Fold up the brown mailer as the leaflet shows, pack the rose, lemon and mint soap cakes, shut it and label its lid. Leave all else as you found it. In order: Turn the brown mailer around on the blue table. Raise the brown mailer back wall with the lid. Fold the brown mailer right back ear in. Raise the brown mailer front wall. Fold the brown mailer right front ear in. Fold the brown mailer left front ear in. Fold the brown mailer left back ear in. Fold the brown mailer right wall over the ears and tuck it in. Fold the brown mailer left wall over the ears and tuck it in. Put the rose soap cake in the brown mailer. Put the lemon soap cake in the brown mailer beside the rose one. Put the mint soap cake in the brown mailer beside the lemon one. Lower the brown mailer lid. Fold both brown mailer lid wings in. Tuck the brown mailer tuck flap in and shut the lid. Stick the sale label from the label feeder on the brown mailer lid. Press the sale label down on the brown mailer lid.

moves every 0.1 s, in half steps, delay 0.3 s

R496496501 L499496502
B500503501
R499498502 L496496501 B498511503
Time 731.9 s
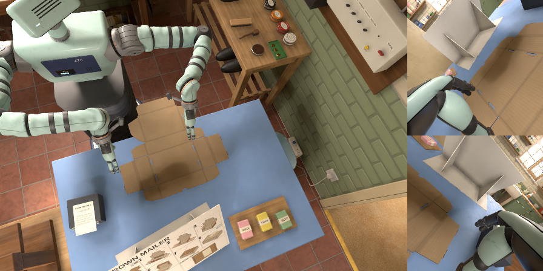C569 R430758320500600500521500402081t513490603i518589604m503590605e351697333 L502764358500600500479500598081t513510603i518411604m503411605e514731452

B496522505
B494532507
B493541510
B492549512
B490556513
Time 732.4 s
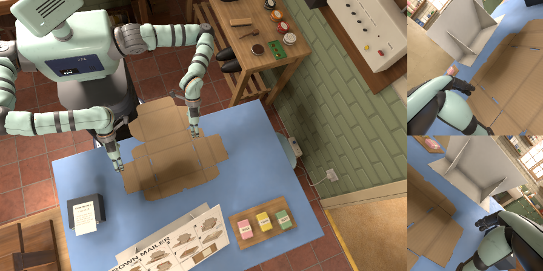C569 R439758324500600501523501403081t513490603i518589604m503590605e362697336 L510763363500600500477500597081t513510603i518411604m503411605e522731458

L501498502 B489560514
R499496502 B489562515
B489563516
B489562515
B490558514
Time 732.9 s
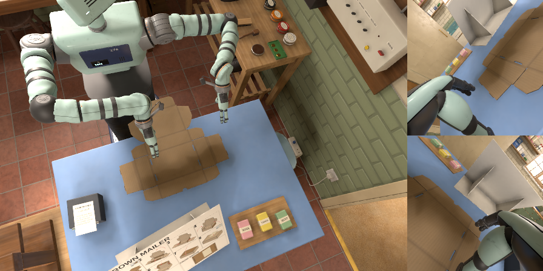C569 R474758340500600500528500404081t513490603i518589604m503590605e396697347 L544764383500600500472500596081t513510603i518411604m503411605e549731477

B491553513
B492545511
B494537509
B496527506
B497516504
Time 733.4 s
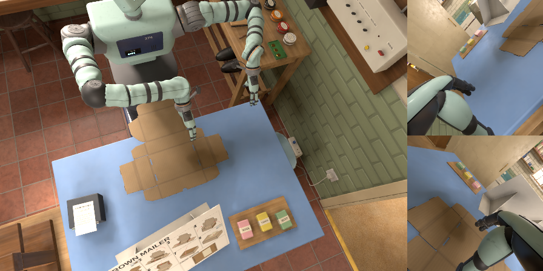C569 R508758358500600500533500406081t513490603i518589604m503590605e428697360 L575764404499600500467500594081t513510603i518411604m503411605e576731498

B499506502
hold
hold
hold
hold
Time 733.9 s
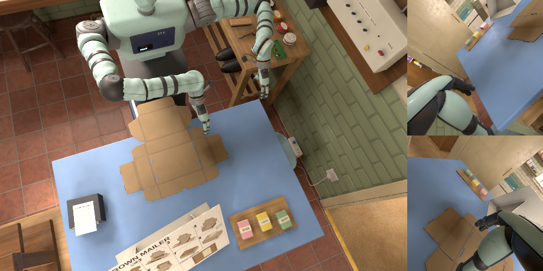C569 R516758362500600500534500406081t513490603i518589604m503590605e436697364 L582764409500600500466500594081t513510603i518411604m503411605e582730503

hold
hold
hold
hold
R496490501e504482507 L496490501e501484504
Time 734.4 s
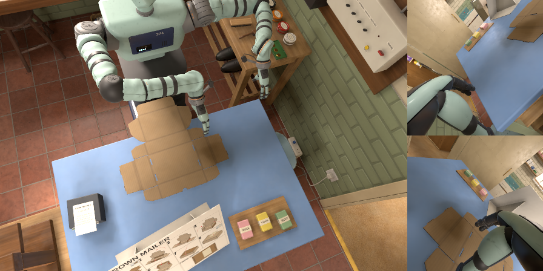C569 R516758362500600500534500406081t513490603i518589604m503590605e437697364 L583764409500600500466500594081t513510603i518411604m503411605e582731504

R499474504e506448521 L499474502e503446503
R497456505e506424529 L497458505e502420506
R495446505e505418532 L495448505498500501500e501412504
R497444503e505422532 L497444503e501412502
R498450499e506434527 L498448501e501420498
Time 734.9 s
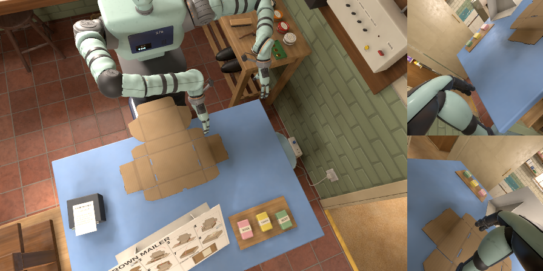C569 R516751362500600500534500406081t513490603i518589604m503590605e437686368 L582758409500600500466500594081t513510603i518411604m503411605e582721505

R498458499e507442525 L498456499e499426498
R498470499e508450523 L500468500e499432496
R498484499e511466518 L500484500502500499500e501448496
R498494501e509484510 Le501474496
hold
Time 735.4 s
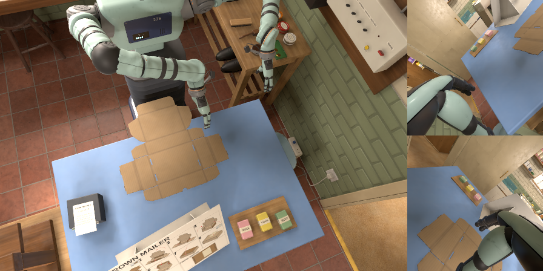C569 R516741362500600500534500406081t513490603i518589604m503590605e438668375 L582747409499600500466500594081t513510603i518411604m503411605e582699505

hold
hold
hold
R498498507502500499500
R504506520513504494500
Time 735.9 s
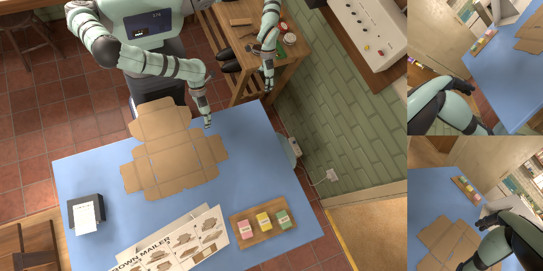C569 R516741362500600500534500406081t513490603i518589604m503590605e439665377 L583747409500600500466499594081t513510603i518411604m503411605e582695504

R515516539529508486500e499520490 L497496503
R525522559545514477500e498532484
R535520581564520469500e493550475
R547508599583530462500e486560471
R557484607602542457500e485576469
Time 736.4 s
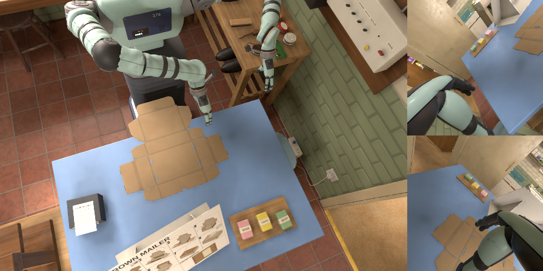C569 R520744371510597521529517406081t513490603i518589604m503590605e439670374 L582747409500600500466500594081t513510603i518411604m503411605e582695504

R566452600620552454500e479586469
R566416573634562454500e473600470
R561384524650572458500e466612474
R549366459663578460500e460618482
R524368385674580461500e454626492
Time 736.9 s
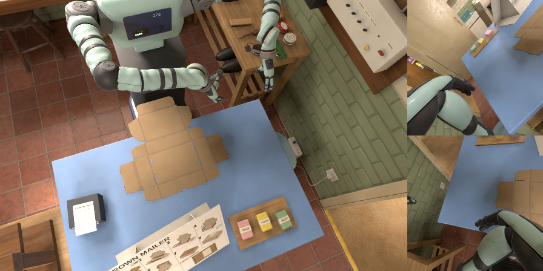C569 R539734398562528573517587453081t513490603i518589604m503590605e434690367 L582747409500600500466500594081t513510603i518411604m503411605e582696504

R488386304677584456500e447632503
R441430232671588452500e444634516
R384504192667592451500
R332580198666588453500
R309616250656574448500e456612550
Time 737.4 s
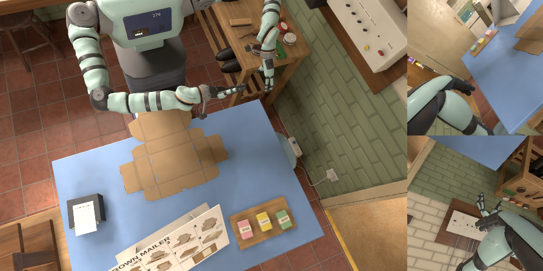C569 R542701355577445467561548563081t513490603i518589604m503590605e421721365 L582747409500600500466500594081t513510603i518411604m503411605e582695504

R315618317638558438500
R328624370621548435500
R336630405604542435500e487568551
R349630437591538439500e493560550
R366624461578534445500e494548545
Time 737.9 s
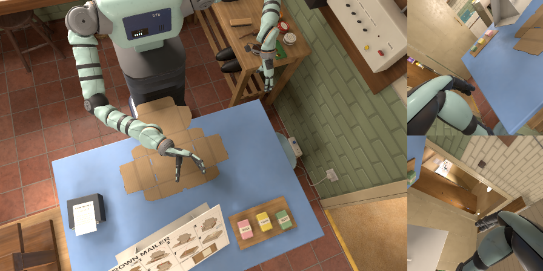C569 R493732291523530408583445503081t513490603i518589604m503590605e408746376 L582747409500600500466500594081t513510603i518411604m503411605e582696504

R388606480562530453500e494538539
R413584493546524464500e496528530
R435560500532516474500e498520521
R463534502518510484500e501512512
R484512502
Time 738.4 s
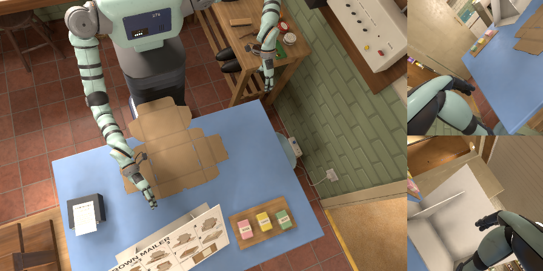C569 R461765282527573438543433440081t513490603i518589604m503590605e404758386 L582747409500600500466500594081t513510603i518411604m503411605e582696504

R494500502502502499500
hold
hold
hold
hold
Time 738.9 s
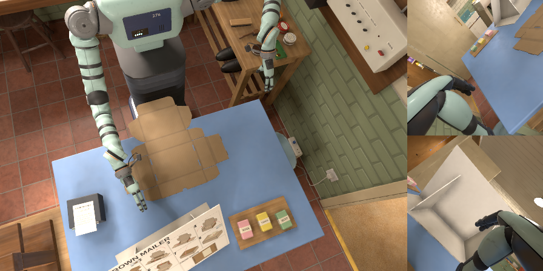C569 R456770282530577443536436432081t513490603i518589604m503590605e404760388 L582747409500600500466500594081t513510603i518411604m503411605e582696504

R496496501
R495494504
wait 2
R498496501
hold
L484502488498502499500
L461512463496504499500e512484455
L441520446493508498500e520532445
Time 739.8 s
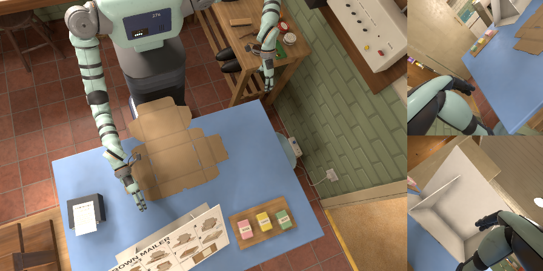C569 R456769282530577443536436432081t513490603i518589604m503590605e404760388 L582747409500600500466500594081t513510603i518411604m503411605e582696504

L432524436491510498500e518590437
Re502498499 L426528429489510499500e512616426
L424524428489510497500
L422528429489510499500
L421524427489510499500
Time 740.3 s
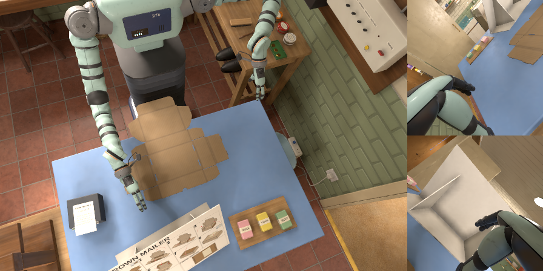C569 R456769282530577443536436432081t513490603i518589604m503590605e404759388 L570752396501600495471505596081t513510603i518411604m503411605e586709489

L424526428489510497500
L424526430489512497500
L424528430489512499500
L426528429489510499500
L426528429489510499500
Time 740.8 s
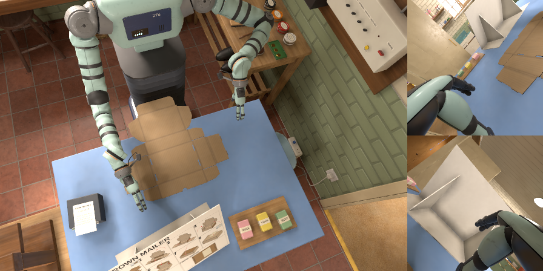C569 R456769282530577443536436432081t513490603i518589604m503590605e404760389 L550760375502599486481514597081t513510603i518411604m503410605e580732466

L427530431489510499500
L434540442491508496500
L457562473
L483572499
L496548507498498501500
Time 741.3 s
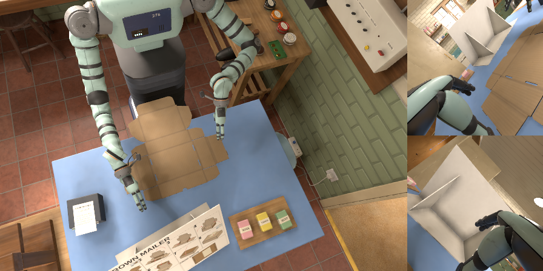C569 R456769282530577443536436432081t513490603i518589604m503590605e404760389 L530770355502597478490522597081t513510603i518411604m503410605e567745448

L500514506
hold
hold
hold
hold
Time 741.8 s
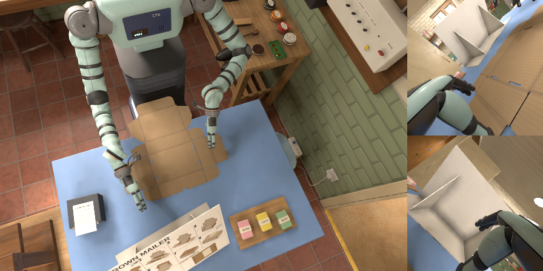C569 R456769282530577443536436432081t513490603i518589604m503590605e404760389 L526782353503597476491524597081t513510603i518411604m503410605e563750449

L499494502
hold
hold
R499502502 L501498502
R496530499 L498512501
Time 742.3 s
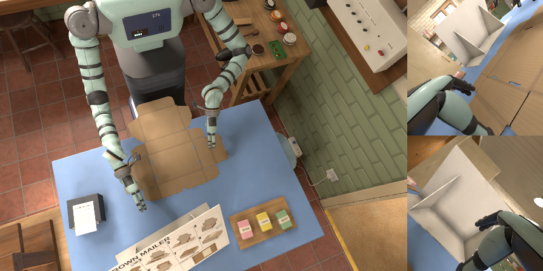C569 R456769282530577443536436432081t513490603i518589604m503590605e404760389 L526781353503597476491524597081t513510603i518411604m503410605e563750449

R495556497 L497528497
R496552499 L497530497500502500500
R499536502 L496524501
R499526504 L499514502
R498520509 L500502500498500501500
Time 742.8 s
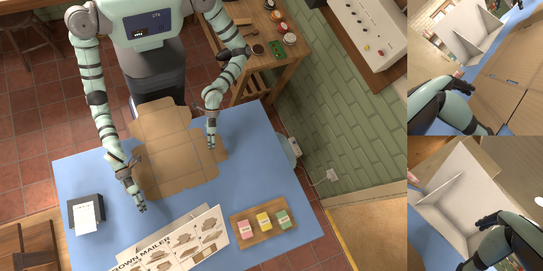C569 R455778282530577443536436432081t513490603i518589604m503590605e402760388 L526786353503597476491524597081t513510603i518411604m503410605e561752450

R496512528507500504500 L506496486496500499500
R491510548515500508500 L512496470491500498500
R485510556517500508500t501496499e489530541 L517496466489498499500
R479508558519500509500t501494498e477526536 L520494469489498499500
R473510560520500511500t501492498e479524537 L523494471487498499500
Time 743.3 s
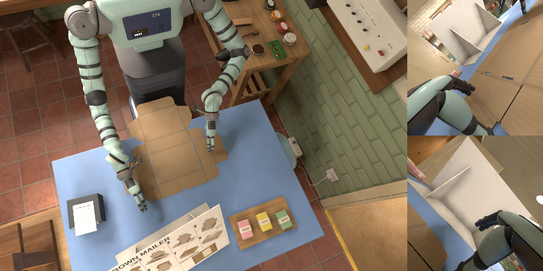C569 R455784286528579446537439430081t512494604i518589604m503590605e402763393 L527788350503597474492526596081t513511603i518411604m503410605e560752448

R472510562520500511500t501490497e482520538 L526494468485498498500t500497501
R474510570522500511500t501489497e470516535 L524494466485498498500
R478512577524500512500t502489496e470516533 L521494465485498498500t499496501
R481514580524500512500t502490496e482518538 L518494460482498497500
R487514585522500512500e490518544 L514494454482500497500t499496501
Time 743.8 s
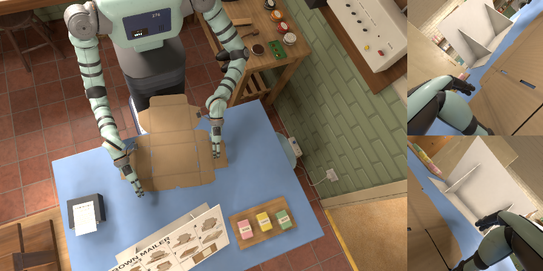C569 R448786302520590461542456421081t512494604i518589604m503590605e396769403 L533787341504593464490536593081t513513602i518411604m503410605e559751446

R491508592517500508500e472514549 L507496452483502499500t499496501
R494504597t502498500e467516561 L501496452483504499500
R501502599502500501500e476518571 L493496452482506497500t500496502
R508500602502498501500t502501501e471512566 L484496452482506497500
R516502601502494499500t502501501e470506564 L478496452483508499500
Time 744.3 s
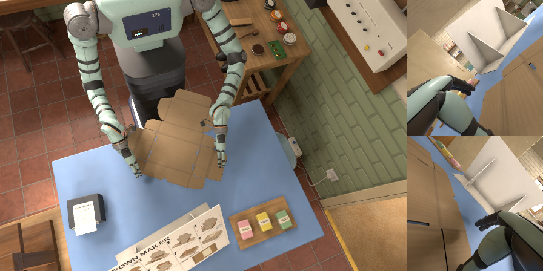C569 R444789326512597478545475414081t513484601i518589604m503590605e390774417 L537785328505587452491549587081t512511603i518411604m503410605e555751439

R524504601499488498500t502502501 L472498452485510500500t502497501
R532506597500486500500t502502501 L465498456487510499500
R537504594502486499500t501502501 L459498459487510499500
R541500588502486499500t501502501e483498534 L454498463490512501500t504500500
R547498584500484500500t500502501e483498521 L449498467492512500500t504501500
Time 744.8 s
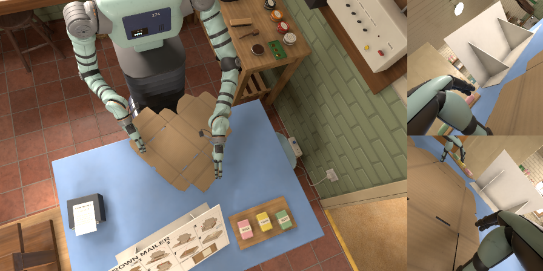C569 R448790354512597479551475417081t514486602i518589604m503590605e384776435 L532784315502580441498559580081t510508604i518411604m503410605e545750429

R549498578502484499500e501500525 L446498470494508500500t505502499
R551498571501484498500t499501500e503500512 L447498475496504501500t504503499
R551498563501484498500e499500496 L449498481t505504499
R549498557502486499500e509502495 L448498484t504505499
R545498548e514502490 L449500487t504505498
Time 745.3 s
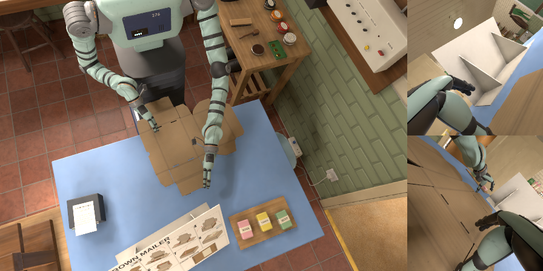C569 R461790377515597481561476425081t514489603i518589604m503590605e383776443 L519783305496577436506564576081t512507604i518411604m503410605e532748420

R542498540e512504478 L450500493t504504498
R541496534e515504473 L453500495502498499500t506504498
R537492527e518504474 L459496495t504504499
R516474518e511500478 L481474497498500501500t505503499
R493456504e502500477 L507452502496498501500
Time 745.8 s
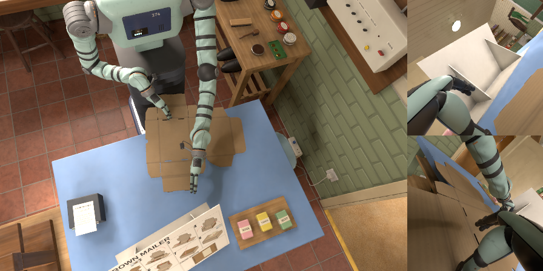C569 R474790390516597482567476430081t513489603i518589604m503590605e387777439 L505783301495577436506564576081t512508603i518411604m503410605e519746416

R479458471500502500500e499498467 L522454533504496501500t502500501e586510524
R475470434500506500500e500496456 L524474570515496502500t499499501e608518544
R477480413500508500500e497494447 L522494593521496502500
R477490403498508501500 L522502602525496499500t496499500
R475494397498508501500 L521504604527496499500
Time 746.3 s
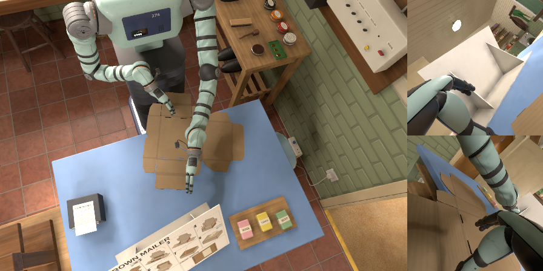C569 R474782388516597483566476429081t513489603i518589604m503590605e388777431 L505776304497579438504562578081t517512603i518411604m503410605e533748421

R476494399500510500500 L519504603525496499500
R482494399498510499500 L512504603525496499500e545514556
R490492397495506497500 L504504603525496499500e536512552
R502492398493504496500 L490504603521498500500e520518550
R515492400490504493500 L474504599518500499500
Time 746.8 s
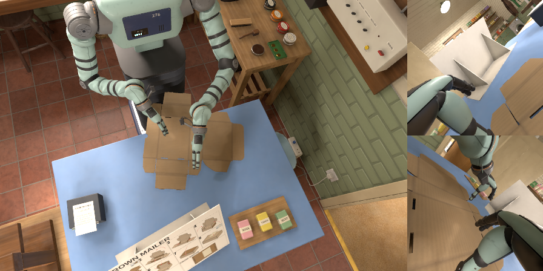C569 R468781360515597482560476424081t513489603i518589604m503590605e387773414 L510777333500590457501543590081t513510603i518411604m503410605e550755438

R531492404489502491500 L460504594515500500500
R546490412487498489500 L446502588511500501500
R559490421482496486500 L434502581508502500500
R569490429479494485500 L426502575506504498500e458532522
R578492437479492485500 L418502571504504499500e454530519
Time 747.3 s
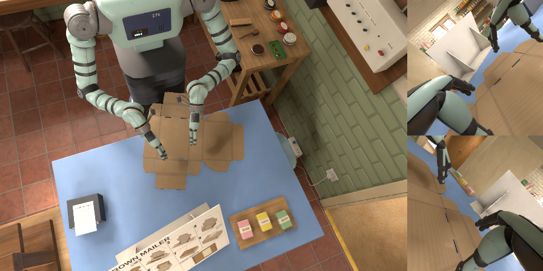C569 R473779332520595475556468424081t513489603i518589604m503590605e393766397 L504779360500596472500528596081t513510603i518411604m503410605e550762452

R583492441479492483500 L415500566502504499500e445530520
R584492443479492483500 L414500564500504500500e441530521
R585494447479492483500e573456463 L416502563500506500500e442528523
R581502448479492485500e585452470 L421510560e446522523
R570508455482492486500 L430518553500504500500e464512512
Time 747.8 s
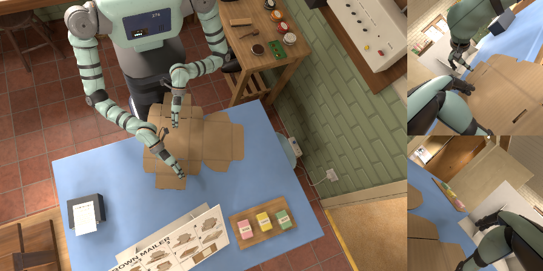C569 R494777311535585460554447435081t513489603i518589604m503590605e409758386 L482780380500597475504525597081t513510603i518411604m503410605e536771458

R544508479490494493500 L457512533e486504502
hold
R504498505 L497498503
hold
hold
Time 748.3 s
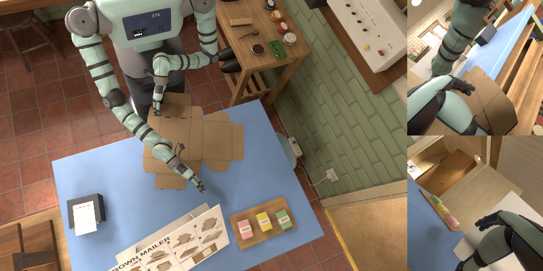C569 R511778300546575452552434446081t513489603i518589604m503590605e426748382 L466784393499597475507525597081t513510603i518411604m503410605e527774461

hold
hold
hold
R501498504
hold
R499496502
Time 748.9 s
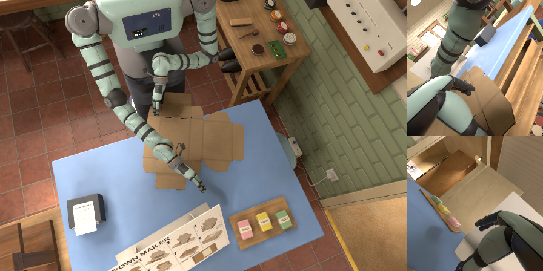C569 R511778300546575452552434446081t513489603i518589604m503590605e426748382 L465784393499597475507525597081t513510603i518411604m503410605e527774462

hold
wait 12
R503508510 L497510505
R506518515502500501500 L496520507
R505522511 L497524505
R498520507 L502522501
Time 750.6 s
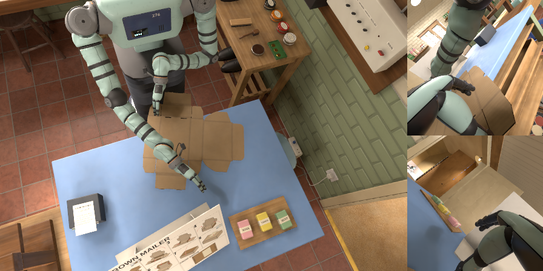C569 R512779300546575452552434446081t513489603i518589604m503590605e427749383 L465784393499597475507525597081t513510603i518411604m503410605e528774462

R473512508503500503500 L525512501
R450508508506500507500 L549502503e554486508
R438506509506500507500 L560500508e565482515
R433506506506500507500t498495498 L565498515e565480523
R429506507508504506500t498494498 L568498518e566476529
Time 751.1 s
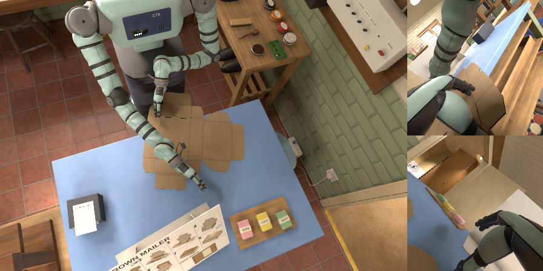C569 R509784303544577454553436444081t514493604i518589604m503590605e422751383 L469790394499597475507525597081t513510603i518411604m503410605e535773464

R426506509508508506500t497492497 L573498515500498500500e565470532
R422506512508512508500t497491497 L578498511500492500500e559468533
R419508516509514510500t496490496 L581498506500484500500e551468533
R417508523512514511500 L583498499502482499500
R419510531513514511500t496490496 L581498492501484498500
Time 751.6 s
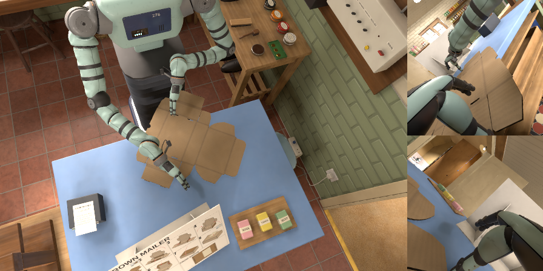C569 R490785305537583458554444437081t515494605i518589604m503590605e402756384 L488790397499597475506525597081t513510603i518411604m503410605e553765472

R425512536516512512500t497492496 L573498486499486498500
R430512540516510512500 L569496480499486498500
R439512542515508510500 L562496478500488500500e529472500
R448510544515508510500 L554496477500490500500e527474494
R454508544515506510500t500498499 L545498475499492498500e518480491
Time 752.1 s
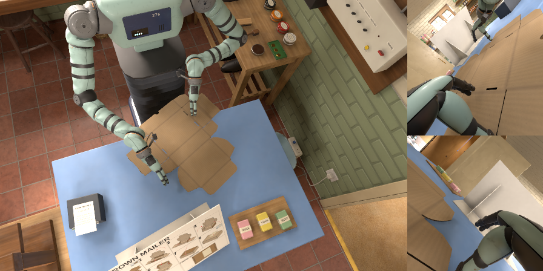C569 R470786313523591465550458424081t512488602i518589604m503590605e387760390 L511790395502597476491524597081t513510603i518411604m503410605e564757478

R461504538515504508500t501499499 L537494477499494498500
R473482516507504502500 L521476494
R488458493503504495500t501500500 L502460508
R496460478515504479500t501504503 L478460502502510499500
R498474471528504465500t501505503 L456468490506520498500
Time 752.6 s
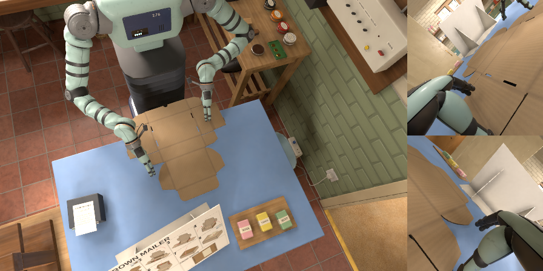C569 R457788323514596477548473417081t511484600i518589604m503590605e379762395 L524789389504597476484524596081t513510603i518411604m503410605e569751477

R496488470532504458500 L440484479510526497500
R496498472534504457500 L434496473512530499500
R497502474536504457500 L431498470510532499500e487496425
R497504476534506459500 L432498471510532499500e485492425
R498506478534506459500 L434498471510530499500e479492427
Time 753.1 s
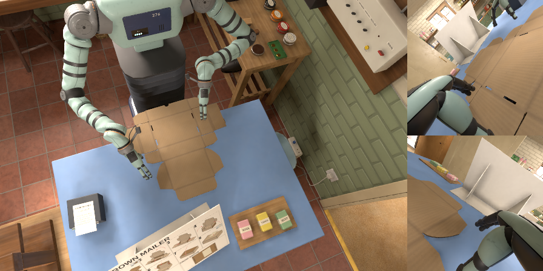C569 R457782317539592496538480410081t512489603i518589604m503590605e378757390 L514782386502598481500519598081t513510603i518411604m503410605e568751465

R500506479534504457500 L434498471510530499500
R500506479534504457500 L432500473510532499500
R500506477534504459500 L434500471510532499500
R502506479534504459500 L434498471510530499500
R502508479534506459500 L439498474510528499500
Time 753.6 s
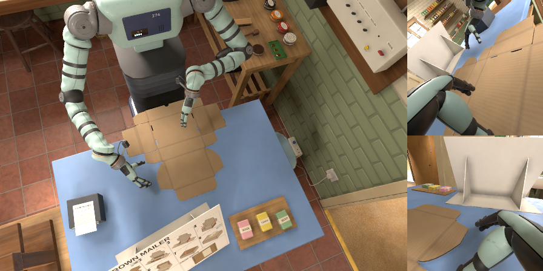C569 R458783310572566521530498405081t512489603i518589604m503590605e381755386 L495782378500600491529509595081t513510603i518411604m503410605e562749445

R502510479534506459500 L463496486504518501500
R503508482533504462500 L489496497
R504502493521504478500 L501498502500500500500
R502498501507502494500 L503498503500500500500
hold
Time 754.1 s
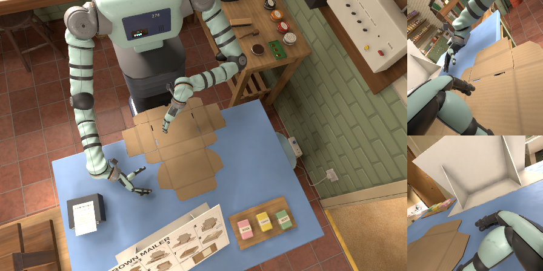C569 R458785304591523533529519406081t512489603i518589604m503590605e396751379 L481783371500600499550501586081t513510603i518411604m503410605e555746433

hold
hold
R501496502
hold
hold
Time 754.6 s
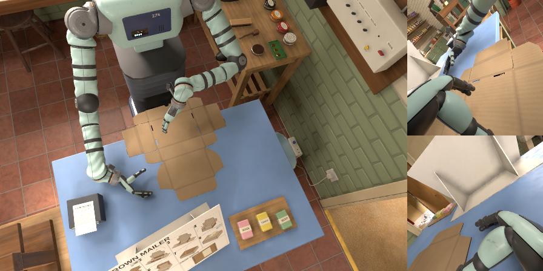C569 R459785303593515534530522407081t512489603i518589604m503590605e398750378 L481783372500600499550501586081t513510603i518411604m503410605e555746433

hold
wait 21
R502496506 L499500502
R510496512 L500520506
R517496516 L503540510
R514494513 L502536508
